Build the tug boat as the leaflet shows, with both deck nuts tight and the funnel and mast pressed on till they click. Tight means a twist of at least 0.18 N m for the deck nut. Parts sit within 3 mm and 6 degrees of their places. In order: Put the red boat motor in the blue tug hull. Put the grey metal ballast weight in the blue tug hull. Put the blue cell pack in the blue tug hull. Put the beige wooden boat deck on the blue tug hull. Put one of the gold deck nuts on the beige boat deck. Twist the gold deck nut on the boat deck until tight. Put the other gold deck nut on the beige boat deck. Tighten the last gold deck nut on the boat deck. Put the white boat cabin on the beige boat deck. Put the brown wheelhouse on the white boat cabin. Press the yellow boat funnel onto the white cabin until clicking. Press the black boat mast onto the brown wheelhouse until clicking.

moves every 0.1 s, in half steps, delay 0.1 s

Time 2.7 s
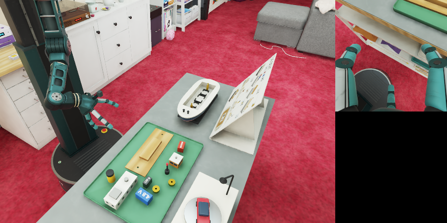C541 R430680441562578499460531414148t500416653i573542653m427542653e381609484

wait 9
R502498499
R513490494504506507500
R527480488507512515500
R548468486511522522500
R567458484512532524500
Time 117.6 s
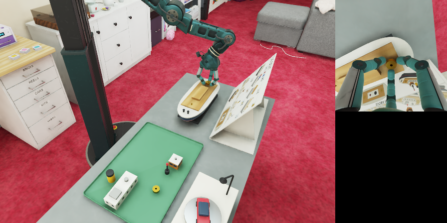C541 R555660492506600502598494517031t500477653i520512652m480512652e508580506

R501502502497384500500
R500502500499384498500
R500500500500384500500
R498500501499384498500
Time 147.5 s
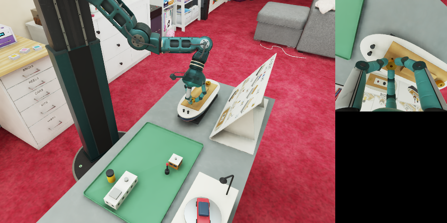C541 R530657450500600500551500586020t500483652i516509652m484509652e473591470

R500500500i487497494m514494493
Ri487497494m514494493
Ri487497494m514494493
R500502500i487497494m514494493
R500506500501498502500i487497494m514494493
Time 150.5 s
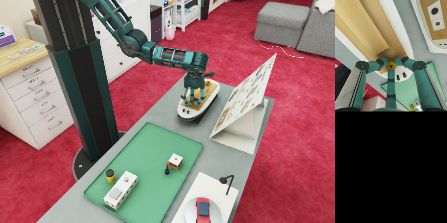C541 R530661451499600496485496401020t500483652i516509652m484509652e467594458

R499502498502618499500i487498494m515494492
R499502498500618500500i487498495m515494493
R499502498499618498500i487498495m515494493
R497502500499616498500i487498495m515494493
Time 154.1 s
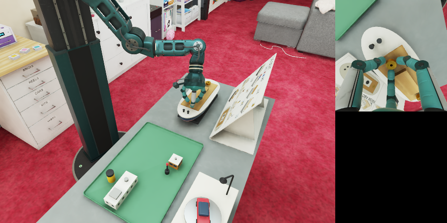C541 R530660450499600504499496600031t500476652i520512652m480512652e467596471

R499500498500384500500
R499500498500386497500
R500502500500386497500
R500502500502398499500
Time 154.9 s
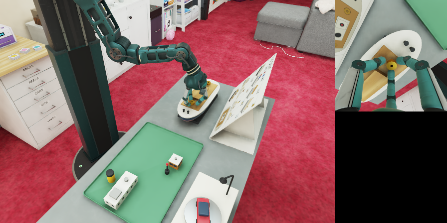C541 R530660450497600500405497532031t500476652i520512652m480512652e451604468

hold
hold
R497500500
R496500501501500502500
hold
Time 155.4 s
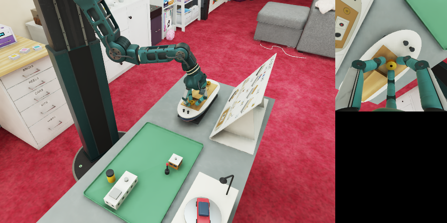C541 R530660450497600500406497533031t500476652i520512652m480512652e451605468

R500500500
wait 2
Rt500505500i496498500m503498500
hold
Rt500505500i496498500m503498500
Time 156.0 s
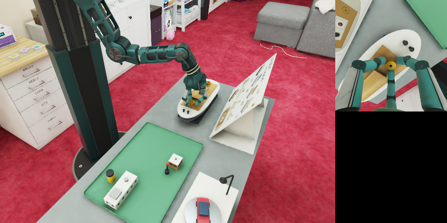C541 R530660450496600501406496533030t500477652i520511652m480512652e451605468

Rt500500501i496498500m504498500
Rt500499500
Rt500504499i497498499m503498499
Rt500508497i492495496m507496496
Rt500512495i487493493m512493493
R500502500500528500500i487492492m513493493
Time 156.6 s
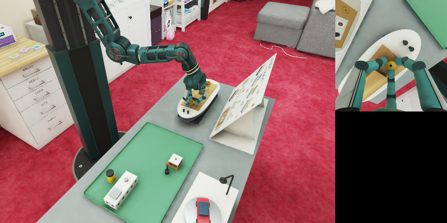C541 R530660450496600501406496533022t500481653i516509653m483510652e451605468

R498500501500574500500t500511495
R498500501500604500500
R500500500498614501500i488493494
R500500500498616501500
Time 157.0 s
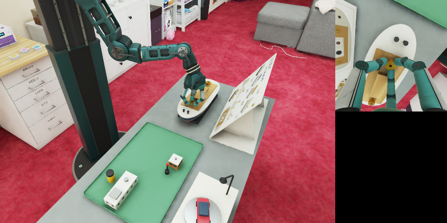C541 R530661450497600503429496570020t500481653i515508652m484509652e453604470

R500500500498618501500
R500500500500618500500
R499500498500618500500
R499500498501618502500
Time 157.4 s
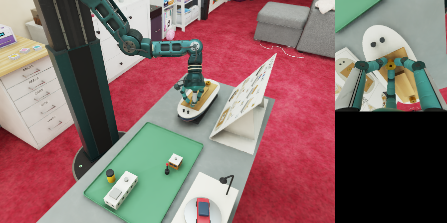C541 R530661451500600504507496600020t500481652i515508652m484509652e465597471

R499500498501618502500
R499500498501618502500
R499500498501616502500
R497500500501616502500
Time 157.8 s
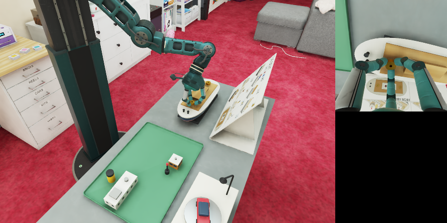C541 R530661451503600503580496559020t500481652i515509652m484509652e479586467

R497498500500616500500
R497500500500618500500
R497500500501618502500
R497500500503618500500
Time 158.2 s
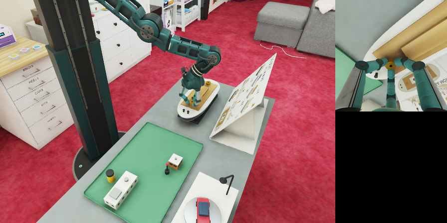C541 R530661450504600499597496478020t500482652i515509652m484509652e484579460

R497500500502618499500
R498500501500618497500
R498500501500618497500
R498500501500618497500
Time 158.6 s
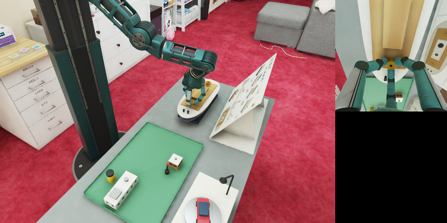C541 R530661450502600496547496412020t500482652i515509652m484509652e476587456

R498500501500618497500i487494493m512494494
R500500500500618497500
R498500501500618497500i487494493m512494494
R498500501499618498500i487494493m512494494
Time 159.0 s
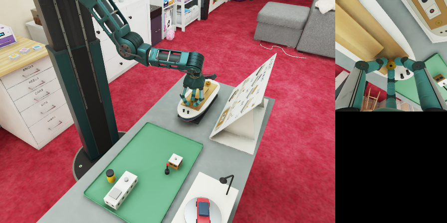C541 R530661450498600496463496407020t500482652i515509652m484509652e463597459

R498500501499618498500i487494493m512495494
R500500500497618497500i487494493m511495494
R498500501497614497500t500511495i487494493m511495494
R500498500497592497500i487494493m512495494
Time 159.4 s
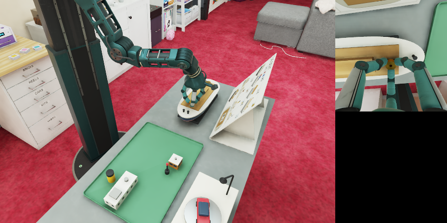C541 R530661450495600499406495467020t500481652i515509652m484509652e453603464

R500498500497548497500i487494494m511495495
Ri487494494m511495495
Ri487494494m511495495
R500500500499500498500i487494493m512495494
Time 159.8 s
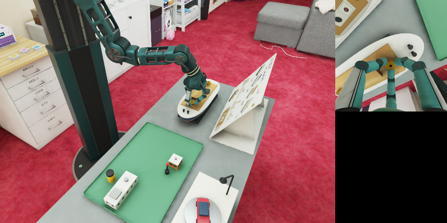C541 R530661450496600501400496509020t500481652i515509652m484509652e450605467

Ri487494493m512495494
Ri487494493m512495494
R500498500498498501500t500506497i493497496m507497497
R500498500498492501500t500501500i499500500m501500500
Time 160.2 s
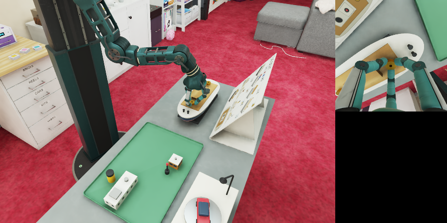C541 R530661450497600500400497509020t500481652i515509652m484509652e450605467

R500498500500470500500t500499500i501500500m499500500
R500498500500432500500t500499500i501501500m499501500
R500500500500402500500t500498500i501501500m498501500
R500500500500388500500t500498500i502501500m497502500
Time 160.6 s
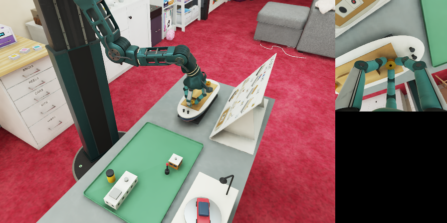C541 R530661450496600499401496484024t500479653i517510652m483510652e451604466

R500500500502384499500t500498499m498501500
R502498499502384499500
R502498499500384500500i502501500
R502498499501384502500
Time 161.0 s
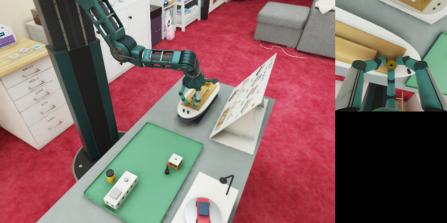C541 R529661450499600496446496416029t500476652i519511653m481511652e459600460

R502500499501384502500m499500500
R502500499500384500500
R501498502500384500500m499501501
R501498502501384502500
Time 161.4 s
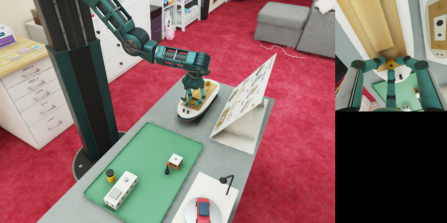C541 R530661450502600496528496404030t500476652i520512653m481511652e472590456

R500498500500384503500
R500498500498384501500
R500498500500384500500
R500500500500382500500
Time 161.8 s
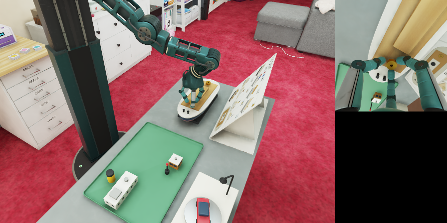C541 R530661450504600499591496458031t500476652i520512653m480512653e484579458

R501500502499384498500
R501500502499384498500
R500500500499384498500
R500500500499384498500
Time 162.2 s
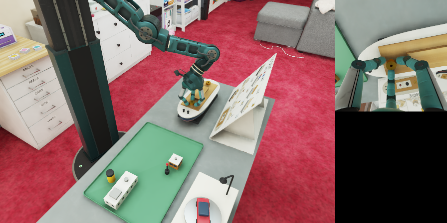C541 R530660450503600503591496541031t500476652i520512653m480512653e481583465

R500502500499384498500
R500502500499384498500
R498502501499384498500
R500500500499384498500
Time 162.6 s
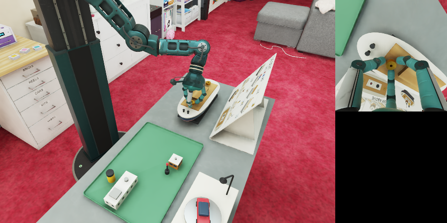C541 R530661450500600505529495596031t500476652i520512653m480512653e470594470

R500500500499384498500
R500500500499384498500
R498502501502384499500
R500502500502386499500
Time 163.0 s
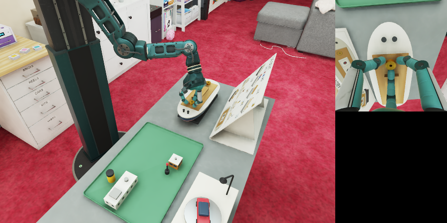C541 R530661450497600503446496584031t500476652i520512653m480512653e457602471

R502500499500402497500
R502500499500444497500
hold
hold
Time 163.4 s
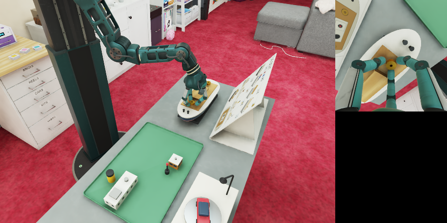C541 R530661450496600500406496534031t500476652i520512653m480512653e451605469

R497500500500500500500
hold
hold
R500500500t500503501i496498500m504498500
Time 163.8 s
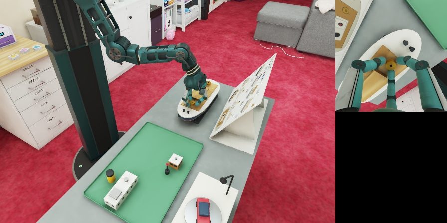C541 R530661450497600500406497533031t500476652i520512653m480512653e450605468

Rt500504501i495497500m505497500
Rt500505500m505497500
Rt500502499i499499499m502499499
Rt500504498i495497498m506497497
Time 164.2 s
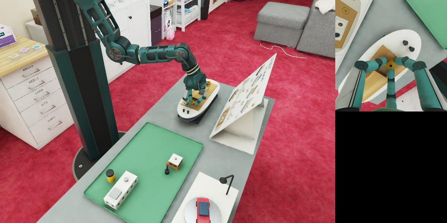C541 R530661450496600500406496533023t500479653i517510653m483510653e451605468

Rt500507496i491495495m510494494
R500500500500514500500t500508496i490494495
R498500501500554500500t500508497m510494495
R498500501501592502500t500507498i492495496m509495496
R500500500500612500500t500508497m510494495
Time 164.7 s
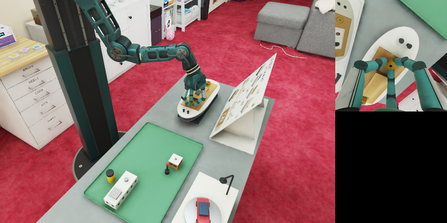C541 R530661450496600502417496556021t500480652i515509652m484509652e451604469

R500500500500616500500t500509496i490494495m511494494
R498500501498618501500t500510495i489494494m513493493
R500500500498618501500i488493494m513492493
R500500500498618501500
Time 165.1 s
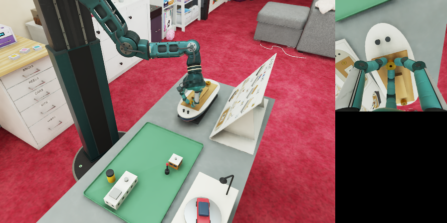C541 R530661450499600504488496599020t500481652i515509652m484509652e461600471

R500498500500616500500
R500498500500616500500
R500498500501618502500
R500498500501618502500
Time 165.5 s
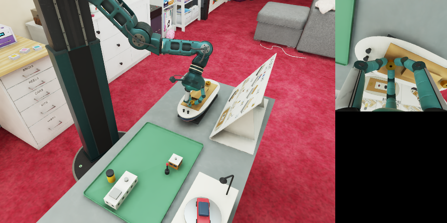C541 R530661451503600503567496574020t500481652i515509652m484509652e474591469

R499498498500618500500
R499498498500616500500
R499498498501616502500
R499498498501616502500
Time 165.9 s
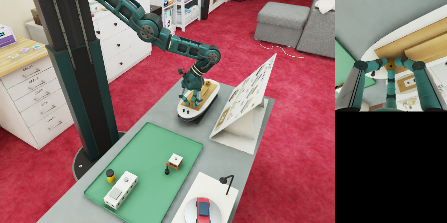C541 R530661451504600500600496497020t500481652i515509652m484509652e484580463

R499498498500618500500
R499500498499618498500
R497500500500618497500
R499500498500618497500
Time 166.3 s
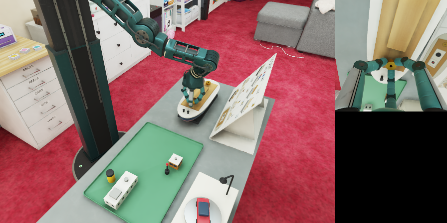C541 R530661450502600497563496422020t500481652i515509652m484509652e480582457

R499500498502616499500
R499500498502618499500
R499500498499618498500
R497500500499618498500
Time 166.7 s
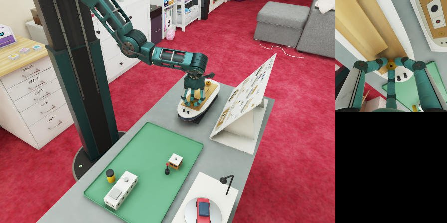C541 R530661450499600497482496402020t500481652i515509652m484509652e468594457

R497500500497618497500
R497500500497618497500
R497500500497618497500
R497500500499616498500
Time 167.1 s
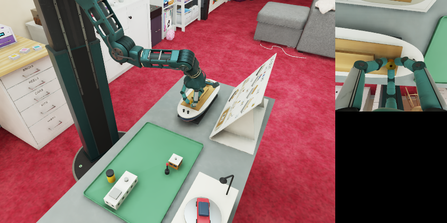C541 R530661450496600498414496450020t500481652i515509652m485509652e455602462

R500500500499606498500
R500498500497566497500
R500498500496526498500
R500498500496504498500
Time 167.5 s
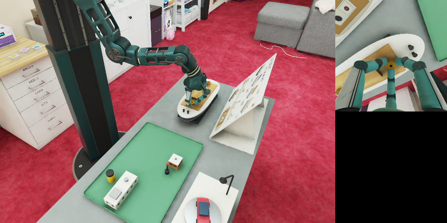C541 R530661450496600501400496508020t500481652i515509652m485509652e451604467

hold
Rt500508497i489494494m510494494
Rt500506498i491495495m508495496
hold
R500498500500498500500t500503499i496497498m505497498
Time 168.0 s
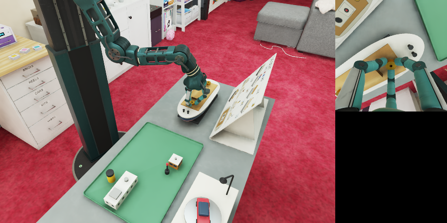C541 R530661450496600500400496509021t500480652i515509652m484509652e450605467

R500498500500492500500t500500499i499500500m501500500
R500498500500466500500t500499500i501500500m499500500
R497498500500426500500t500499500i501501500m499501500
R499500498500398500500t500498500i501501500m498501500
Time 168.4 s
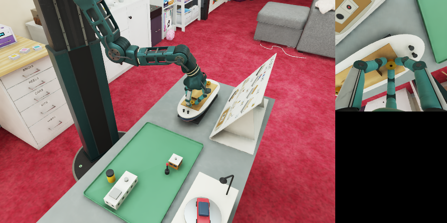C541 R530661451496600500400496498023t500479652i517510652m484509652e450605467

R502500499500388500500
R502500499500386500500t500498499i501501499
R502500499500384500500
R502498499500384500500t500501500i502501500m498501500
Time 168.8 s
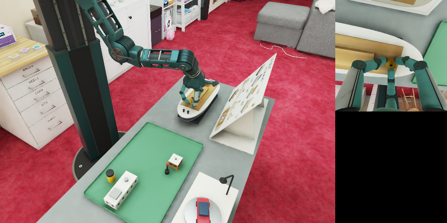C541 R530661450497600496431496428027t500477652i518510652m482510652e457601462

R500498500501384502500t500500501
R500500500501384502500
R502500499501384502500
R502498499501384502500
